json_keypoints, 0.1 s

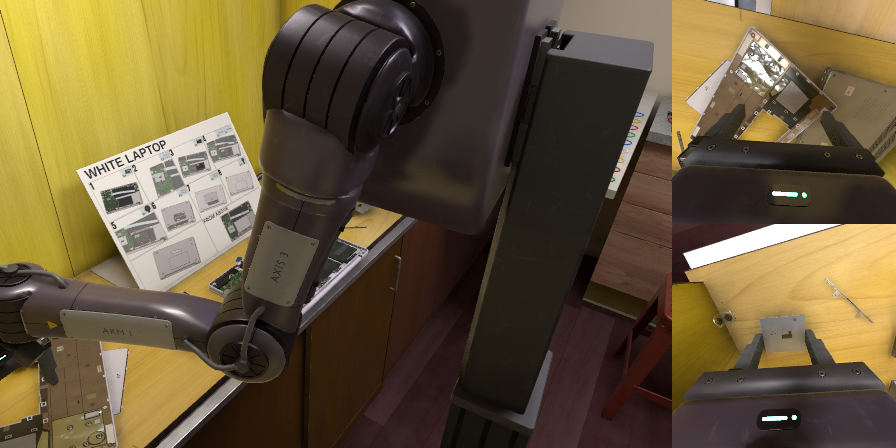R 384 -549 788, 0 0 -100, 23 97 0, 59. L 487 376 870, 0 0 -100, 0 100 0, 110. Base. Camera -117 596 1501, 38 -76 -54, -88 -47 5
{"right": {"points": [383.8, -548.4, 907.9, 374.7, -587.5, 788.0, 392.9, -510.2, 787.8]}, "left": {"points": [486.9, 376.2, 990.4, 486.6, 441.2, 870.4, 486.6, 311.2, 870.4]}, "base": [0.0, 0.0, 0.000]}

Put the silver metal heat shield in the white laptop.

{"right": {"points": [383.3, -519.5, 928.8, 380.2, -557.5, 808.9, 386.4, -482.1, 808.7]}, "left": {"points": [486.8, 376.5, 990.3, 486.4, 441.3, 870.2, 486.4, 311.3, 870.4]}, "base": [0.0, -0.1, 0.000]}
